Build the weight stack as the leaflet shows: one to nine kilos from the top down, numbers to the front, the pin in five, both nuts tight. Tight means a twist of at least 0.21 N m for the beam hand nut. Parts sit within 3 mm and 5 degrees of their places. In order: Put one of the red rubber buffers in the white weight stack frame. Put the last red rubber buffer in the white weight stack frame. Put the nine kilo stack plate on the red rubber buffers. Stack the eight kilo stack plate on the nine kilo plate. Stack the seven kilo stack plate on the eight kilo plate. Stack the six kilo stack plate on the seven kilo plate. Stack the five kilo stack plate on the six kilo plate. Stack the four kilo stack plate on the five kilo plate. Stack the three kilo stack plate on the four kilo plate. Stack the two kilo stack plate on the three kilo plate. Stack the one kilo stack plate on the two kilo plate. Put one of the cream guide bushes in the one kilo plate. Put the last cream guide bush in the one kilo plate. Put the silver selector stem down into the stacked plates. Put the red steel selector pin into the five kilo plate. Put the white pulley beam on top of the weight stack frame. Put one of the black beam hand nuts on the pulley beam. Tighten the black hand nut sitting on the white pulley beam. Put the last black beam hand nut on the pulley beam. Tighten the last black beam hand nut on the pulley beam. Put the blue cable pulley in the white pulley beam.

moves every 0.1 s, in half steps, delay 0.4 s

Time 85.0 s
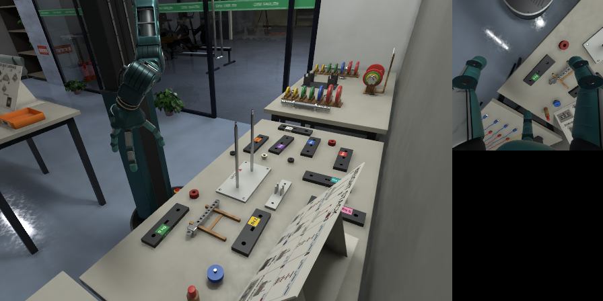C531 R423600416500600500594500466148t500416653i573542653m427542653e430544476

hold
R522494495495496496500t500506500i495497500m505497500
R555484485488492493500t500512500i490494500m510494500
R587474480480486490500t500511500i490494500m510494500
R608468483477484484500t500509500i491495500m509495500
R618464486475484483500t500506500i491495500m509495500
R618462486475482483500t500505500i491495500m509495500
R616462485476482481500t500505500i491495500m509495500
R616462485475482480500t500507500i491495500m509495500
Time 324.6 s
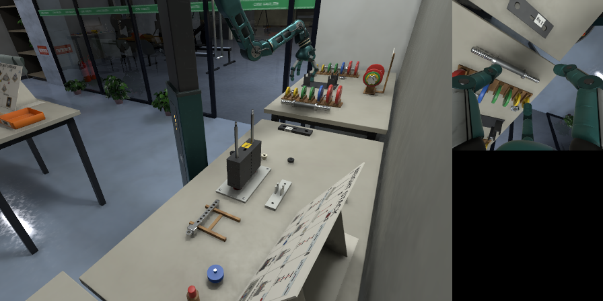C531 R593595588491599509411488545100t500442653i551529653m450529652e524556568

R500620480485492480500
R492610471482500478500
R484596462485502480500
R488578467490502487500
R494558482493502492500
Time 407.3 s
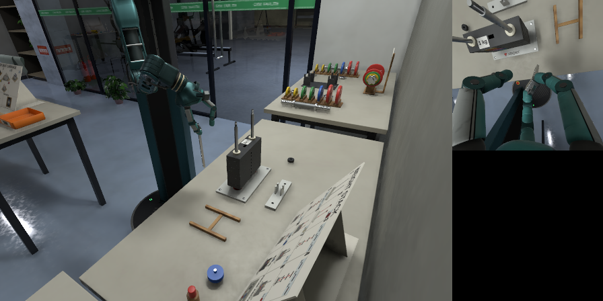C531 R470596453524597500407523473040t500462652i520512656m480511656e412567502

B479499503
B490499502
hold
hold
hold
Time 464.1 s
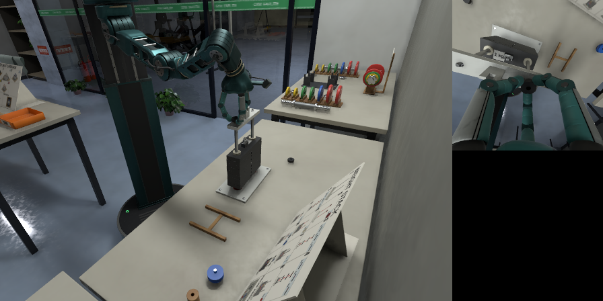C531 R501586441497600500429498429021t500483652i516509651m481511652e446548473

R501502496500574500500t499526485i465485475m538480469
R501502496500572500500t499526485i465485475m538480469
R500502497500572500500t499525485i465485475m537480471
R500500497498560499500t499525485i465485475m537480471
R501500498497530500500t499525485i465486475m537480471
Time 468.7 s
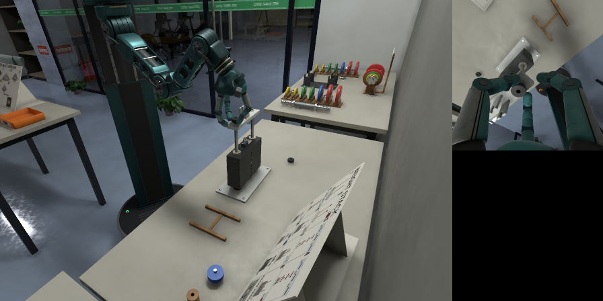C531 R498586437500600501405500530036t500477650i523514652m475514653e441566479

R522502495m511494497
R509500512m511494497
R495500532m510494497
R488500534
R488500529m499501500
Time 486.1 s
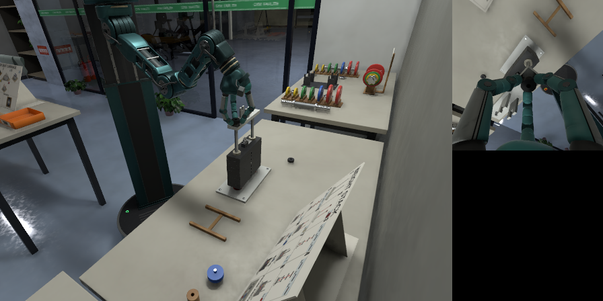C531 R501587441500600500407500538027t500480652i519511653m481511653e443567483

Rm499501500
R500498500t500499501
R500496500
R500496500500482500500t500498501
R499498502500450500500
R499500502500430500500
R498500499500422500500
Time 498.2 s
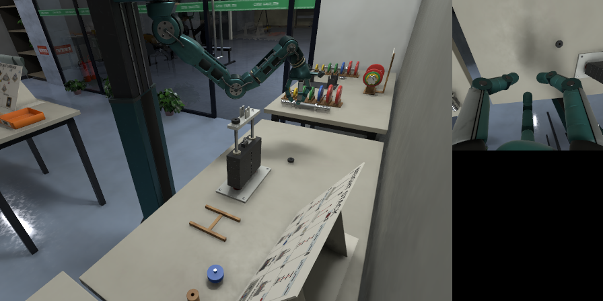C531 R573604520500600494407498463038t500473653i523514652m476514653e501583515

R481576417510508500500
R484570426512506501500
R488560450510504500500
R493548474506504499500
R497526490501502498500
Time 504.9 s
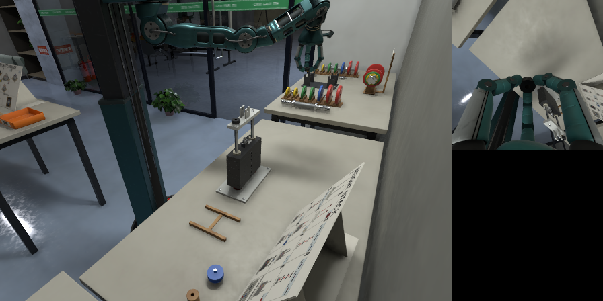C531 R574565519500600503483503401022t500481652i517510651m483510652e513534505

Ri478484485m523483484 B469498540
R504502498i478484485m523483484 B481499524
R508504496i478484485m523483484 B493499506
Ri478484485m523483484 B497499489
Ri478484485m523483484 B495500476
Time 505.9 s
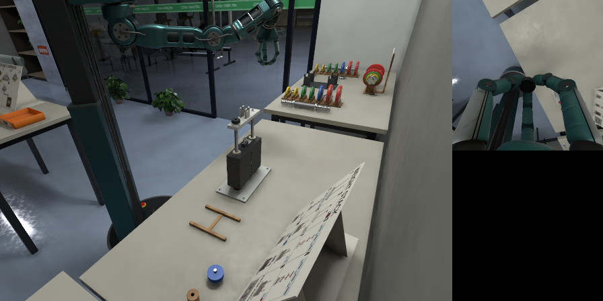C531 R541566551499600503504503400022t500481652i517510651m484510652e481534528

Ri478484486m523483485 B479501425
Ri478483486m523483485 B480501427
Ri478483485m523483484 B481501430
Ri478483485m523482484 B483501437
Ri478483485m523482484 B485501446
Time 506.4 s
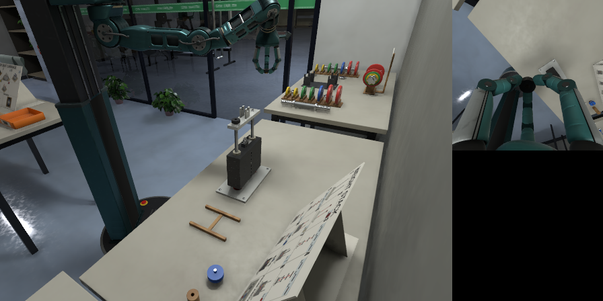C531 R534565509500600503480503402022t500481652i517510651m483510652e472534503

R503502502i478483485m523482484 B488500459
Ri478483485m523482484 B492500473
R503500505i478483485m523482484 B497500488
R503500505i478483485m523482484
Ri478483485m523482484
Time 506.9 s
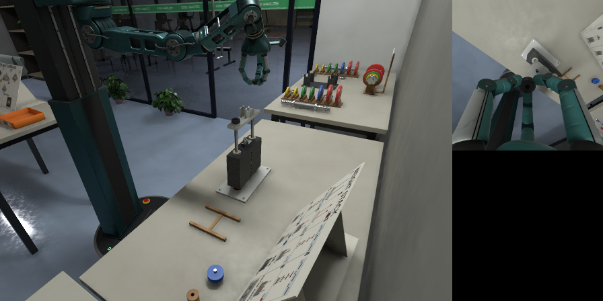C531 R519565472501600503458503409022t500481652i517510651m483510652e456534479

Ri478483485m523482484
Ri478483485m523482484
Ri478483485m523482484
Ri478483485m522482484
Ri478483485m522482484
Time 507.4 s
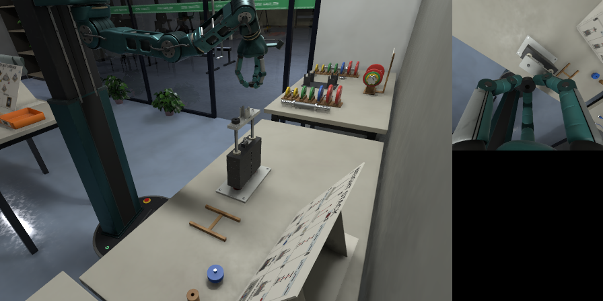C531 R517565467501600503455503411022t500481652i517510651m483510652e453534475

Ri478483485m522482484
Ri478483485m522482484
Ri478483485m522482484
R498520499i479483485m522482484
R499544494i479483485m522482484
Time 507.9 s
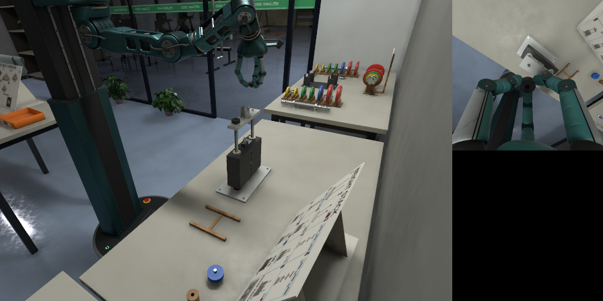C531 R516565468501600503455503411022t500481652i517510651m483510652e453534475

R501556493i479483485m522482484
R499556494i479483485m522482484
R500548497i479483485m522482484
R498536499i479483485m522482484
R500520500i479483485m522482484
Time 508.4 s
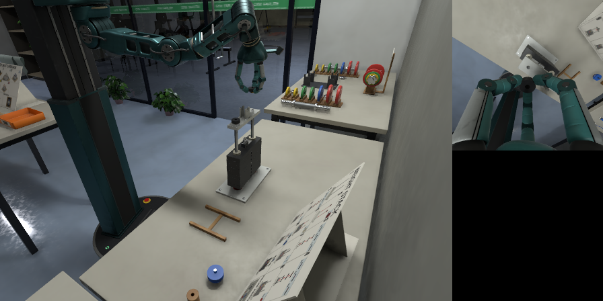C531 R516571467501600503455503411022t500481652i517510651m483510652e452537475

R500506500t500523487i479483485m522482484
Ri479483485m522482484
Ri479483485m522482484
R500500500500502500500i479483485m522482484
R499504502i479483485m522482484
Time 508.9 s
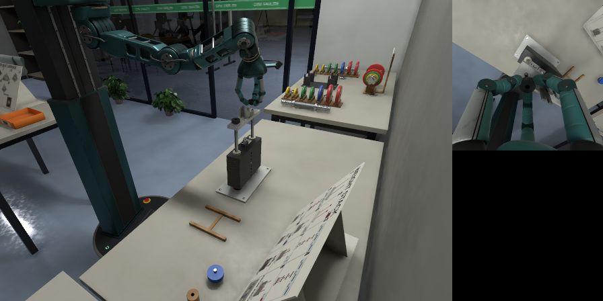C531 R516581466501600503455503411022t500481652i517510651m483510652e451544475

R500508503497500500500i479483485m522482484
R502510504497500500500i479483485m522482484
R502510504499502502500i479483485m522482484
R502512504499502502500i479483485m522482484
R500514503i479483485m522482484
R500516503i479483485m522482484
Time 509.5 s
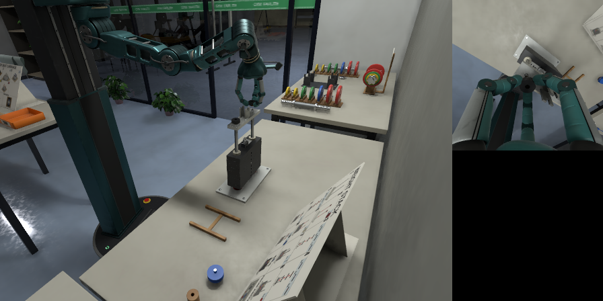C531 R516582467501600502455502411022t500481652i517510651m483510652e451545476

R500516500i479483485m522482484
R500510500i479483485m522482484
Rt500525486i477482484m523481483
Rt500527484i474480481m527479480
Rt500530481i471478477m530478476
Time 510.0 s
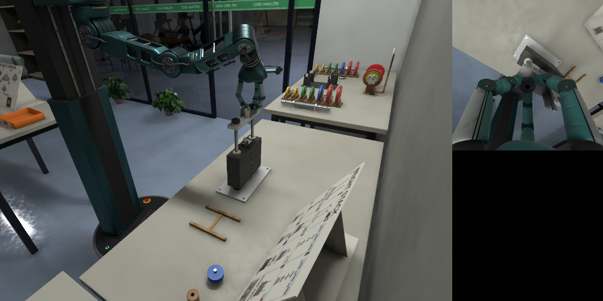C531 R517586467500600501454501411022t500481652i517510651m483510652e450547477

Rt500531480i470478476m531477474
R500502500500516500500i470478476m531477475
R500502500500534500500t500530481i470478476m531477475
R500502500500544500500i470478476m531477475
R500502500500546500500i470478476m531477475
R500502500500532500500i470478476m531477475
Ri470478476m531477475
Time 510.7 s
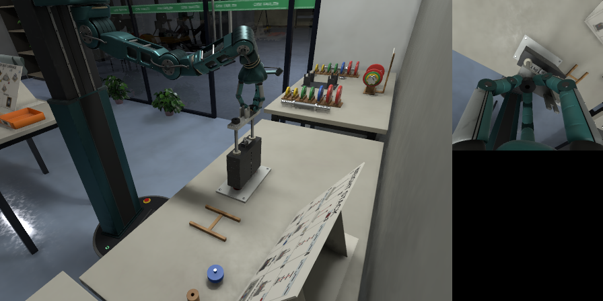C531 R517586467500600501446501416022t500481652i517510651m484509652e450548477

Ri470478476m531477475
Ri470478476m531477475
Rt500526485i473481481m528481480
Rt500512495i488491494m512491494
Rt500499500i500500501m500500501
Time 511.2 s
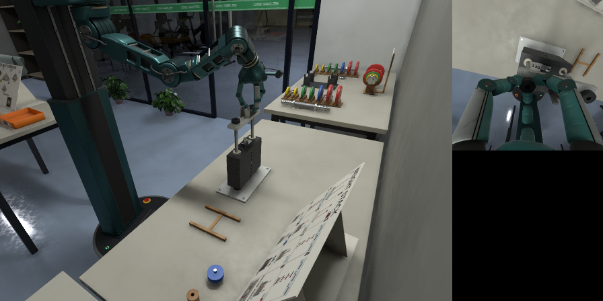C531 R517586467501600501426501433023t500480652i517510652m483510652e448556479

Rt500499500i501500500m499500500
Rt500499499i501501499m499501499
Rt500499499i501501499m499501499
Rt500496500i503502500m496502500
Rt500495500i505503500m495503500
R500500500t500496501i504502501
hold
Rm499501501
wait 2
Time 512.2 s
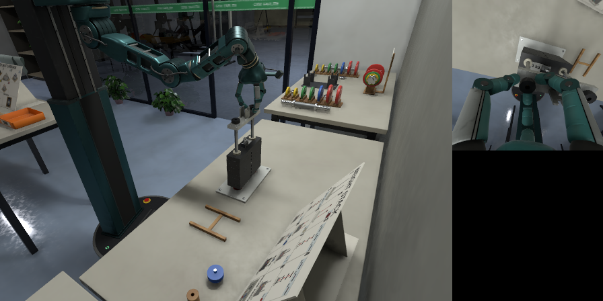C531 R517587467501600501426501433033t500475652i521512652m479512652e448556479

R508494516499500502500
R514490531
R502492527
R484498513
R475500503i495497499
R467502500i492495498
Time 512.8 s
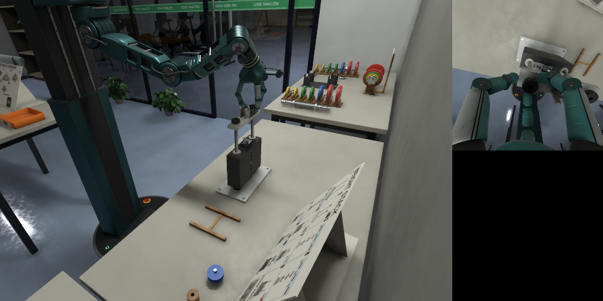C531 R518586469500600500426500432039t500473653i525514653m476514653e448555480

R468500505i490494497
R477500507i489494497
R491500488i489494496
R505502468i490494497
R510500465i493496497
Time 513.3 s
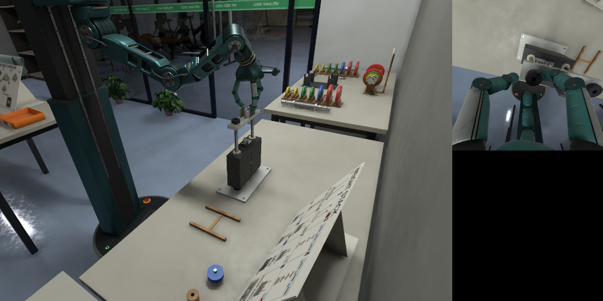C531 R514585471501600500426500433043t500473653i530517654m476514653e447559481

R509500472i501501501
R511500473i504502502
R513502470i505503502
R509502466t500507498
R505502471t500508497
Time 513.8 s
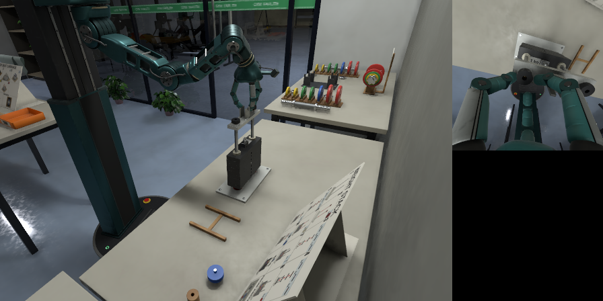C531 R513585467500600501427500432036t500469654i518510650m476514653e446558478

R512500494t500509497
R525498520t500509497
R526498528
R519500525t500499501
R517502526t500496502m503498499
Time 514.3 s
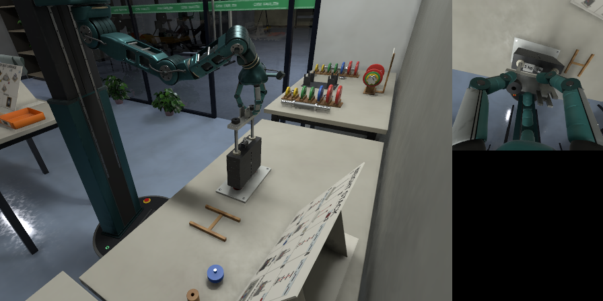C531 R516586461500600501426500433039t500470653i523513652m476514653e448553475

R518502529m506496498
R520502526m509495497
R518502519498500499500t500499500m510494497
R493500515m511494497
R467500510m509495497
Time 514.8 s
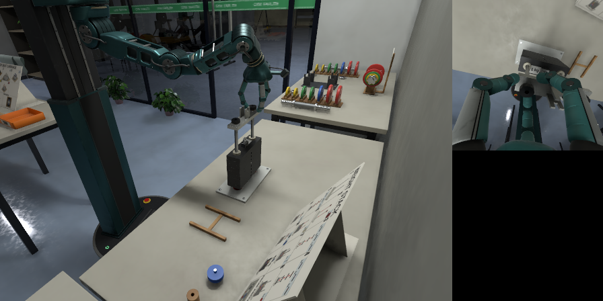C531 R521585467499600500426500432042t500474652i523513652m469518654e450549478

R462502506m503498499
R470500502m498501501
R469502504m496502502
R468502502
R469502507i491495498
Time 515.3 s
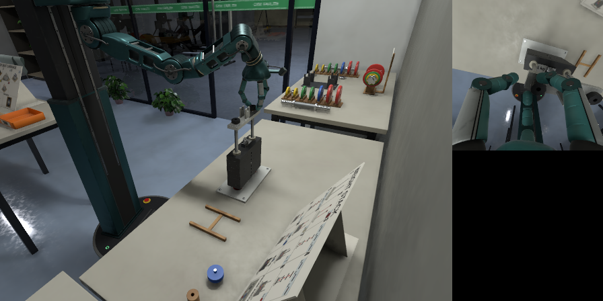C531 R519586472501600499427500432036t500473652i525514653m480511651e450553482

R477502507i490494497
R491500488i490494497
R505500468i491495497
R510500465i494496498
R511500473i501500500
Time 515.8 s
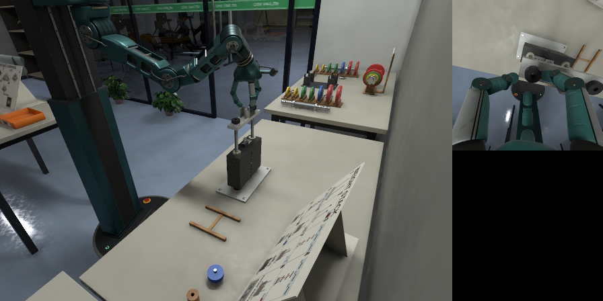C531 R512586471501600499426500432041t500473652i529517654m477513653e446561481

R512500471i505503502
R515502468t500505499i505503502
R510502465t500507498
R505502471t500509498
R514502496t500510497
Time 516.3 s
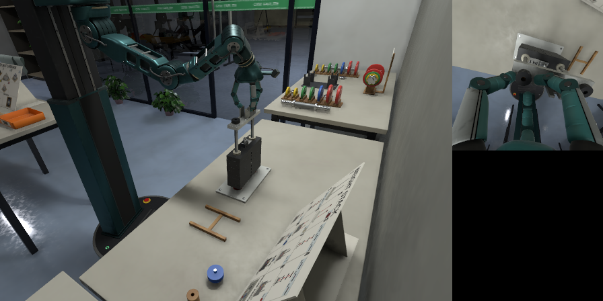C531 R513586466500600500427500432038t500468654i519511651m477513653e447558478

R525500523t500509497
R525498530
R520500523t500498501
R517500526t500496502m502499499
R518500529m505497498
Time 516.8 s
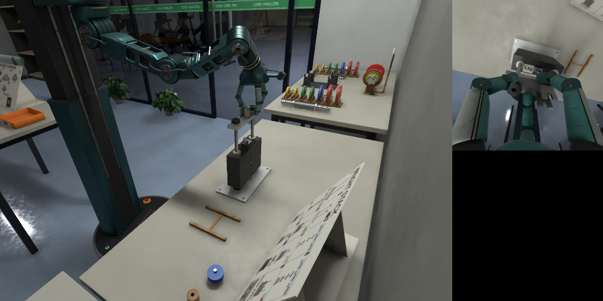C531 R518586462500600500426500432036t500475652i523513652m477513653e448552476

R522502527m508495497
R518502522t500499500m510494497
R493500515m511494497
R467500510m509495497
R462502506m501499500
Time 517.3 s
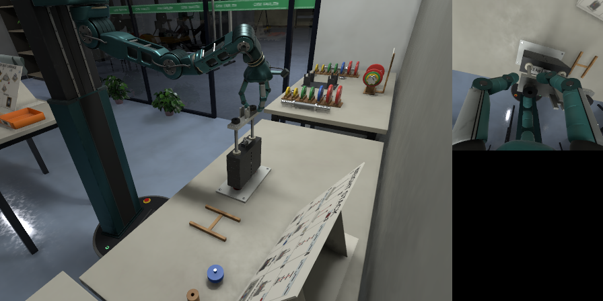C531 R522586468499600500427500432042t500473653i523513652m469518654e451549479

R469500504m497502501
R469502504
R468502502i493496498
R471502508
R481502508i490494497
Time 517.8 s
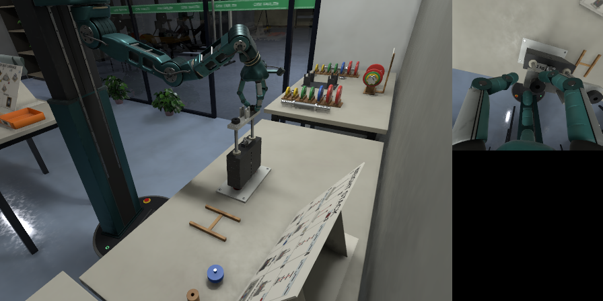C531 R518586471501600499427500432039t500473653i528516654m480512651e449556482

R510500490i490494497
R535498472i490494497
R533498478i492496497
hold
Ri502501500
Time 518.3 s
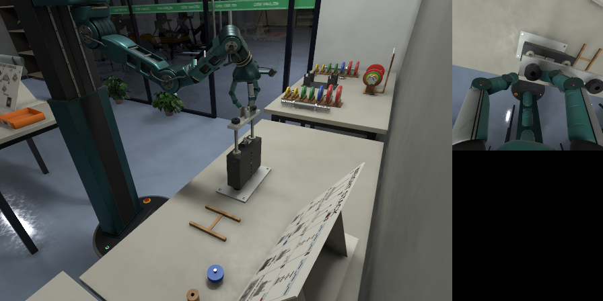C531 R512586471500600499426500432040t500473653i527516653m477513652e446562481

Ri504502502
Ri505503502
Ri503502501
R491500498
R475500496
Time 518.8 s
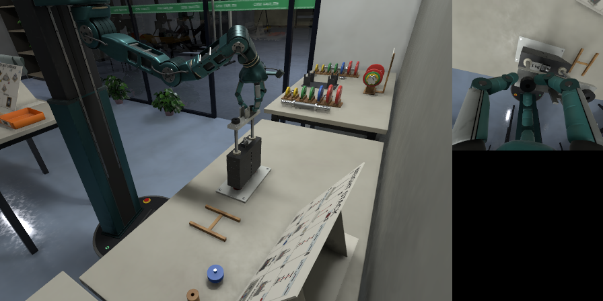C531 R517586468500600500426500432035t500473653i520511651m477513652e448555479

R473502492
R488502486
R503502480
R511502473t500506498
R512502469t500507498
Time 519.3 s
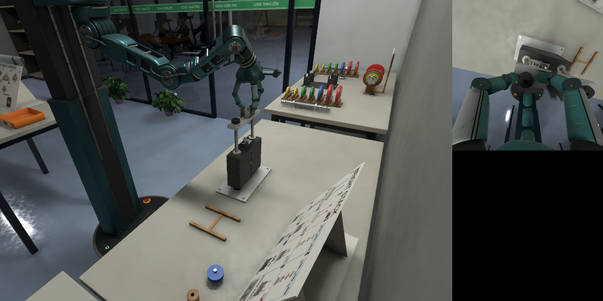C531 R514586467500600500427500432039t500471653i524514652m477513652e447558479

R508502468t500509497
R510500480t500511497
R519500508t500511497
R526498525t500508498
R523498526t500502500
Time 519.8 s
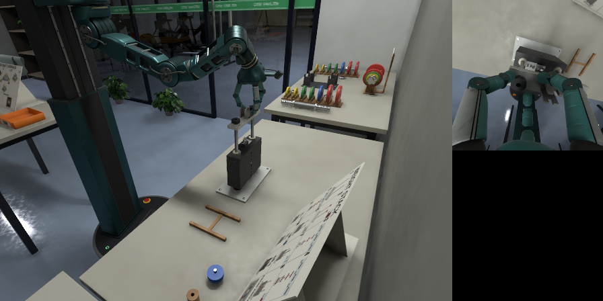C531 R516586463500600500427500432042t500467654i524514652m477513652e447555477

R519500525t500496501
R518502529
R521502529t500496501m507496498
R523502523m509495498
R506500518m510494497
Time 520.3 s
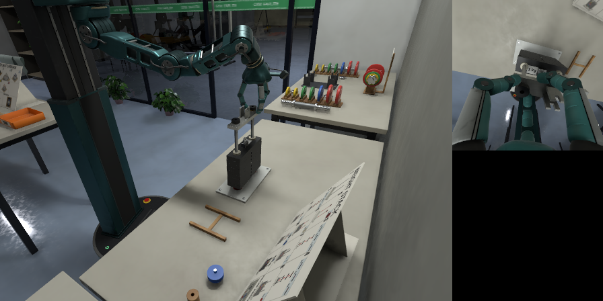C531 R520586464499600500426499432039t500477651i524514652m472516653e450549477

R479500511m511494497
R464502507
R466500504m500500501
R469500504m497502501
R469502504i495497499m496502501
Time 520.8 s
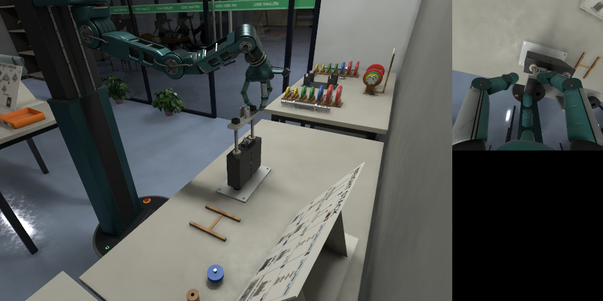C531 R522586471500600500426500432038t500473652i524514652m477514652e451549481

R471502505i492495498
R473502509i490494498
R486500499
R500500477i490494497
R510500465
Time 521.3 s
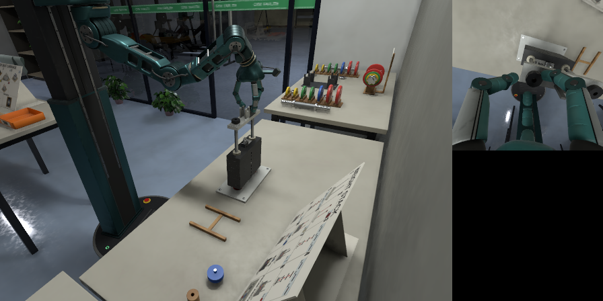C531 R514586471501600499426500432042t500473652i530517654m477513652e447559481

R510500467i498499499
R509500472i503502501
R513502470i505503501
R513502467t500506498i504502501
R506502467t500508498
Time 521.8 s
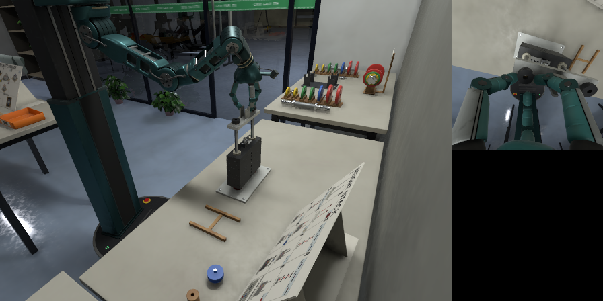C531 R513586467500600500427500432035t500471653i518510651m477513652e446560479

R509502482t500510498
R520500510t500510498
R526498528t500508498
R522500527t500501499
R517500524t500497501
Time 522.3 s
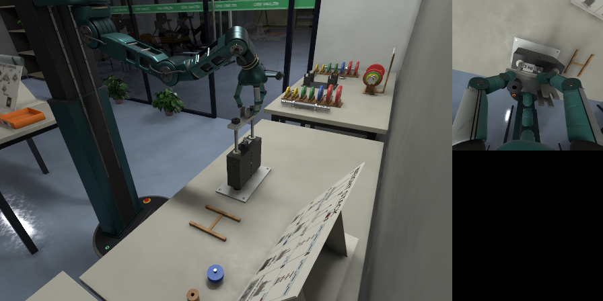C531 R516587461500600500426500432040t500468653i523513652m477513652e447554476

R518502529t500496501
R521502529t500497501m506496499
R523502523m509495498
R508502519m510494497
R480500512m510494497
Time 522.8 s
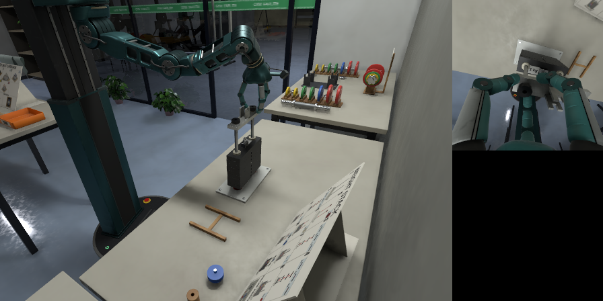C531 R520586466499600500426499432041t500475652i523513652m470517654e450549478

R464500507m507496498
R465500506m500500501
R468502502m497502501
R468502502
R469502504i492496498
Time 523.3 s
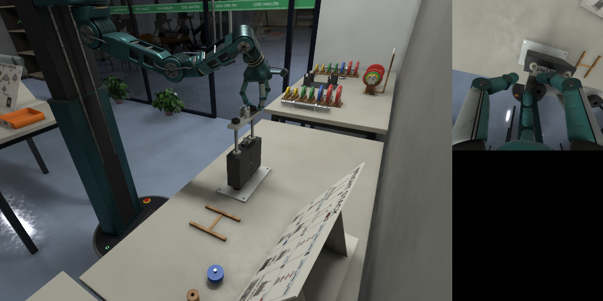C531 R520587471500600500426500432035t500473652i523513652m479512651e450552481

R473502509i491495498
R486500499i490494498
R500502477i490494497
R510500465
R509500469i498499499
